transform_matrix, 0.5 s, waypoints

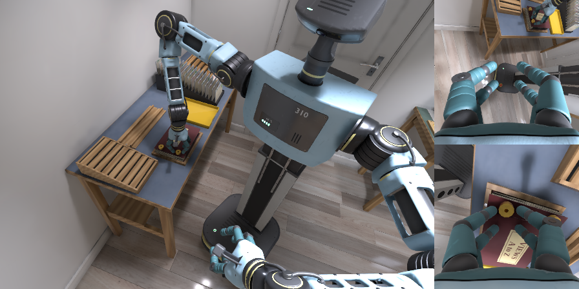R 186 -394 867, 0 0 -100, 65 -76 0, 30, tips 19 -23 131, 19 23 131, -19 23 131, -19 -22 131. L 453 80 1113, -24 -63 -74, -90 -14 41, 31, tips 19 24 131, 19 -23 131, -19 -23 131, -19 23 131. Base. Camera 638 140 1667, -56 -39 -73, -66 74 11
right matrix: 0.759 0.651 -0.001 0.186 0.651 -0.759 -0.001 -0.394 -0.001 0.000 -1.000 0.867; gripper: 0.030; thumb: 0.019 -0.023 0.131; index: 0.019 0.023 0.131; middle: -0.019 0.023 0.131; ring: -0.019 -0.022 0.131
left matrix: 0.364 -0.900 -0.238 0.453 -0.766 -0.144 -0.627 0.080 0.530 0.410 -0.742 1.113; gripper: 0.031; thumb: 0.019 0.024 0.131; index: 0.019 -0.023 0.131; middle: -0.019 -0.023 0.131; ring: -0.019 0.023 0.131
base: 0.000 0.000 0.000

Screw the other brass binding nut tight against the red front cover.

right matrix: -0.342 0.940 -0.001 0.206 0.940 0.342 -0.002 -0.400 -0.001 -0.002 -1.000 0.864; index: 0.019 0.024 0.131; ring: -0.019 -0.023 0.131
left thumb: 0.019 0.023 0.131; index: 0.019 -0.024 0.132
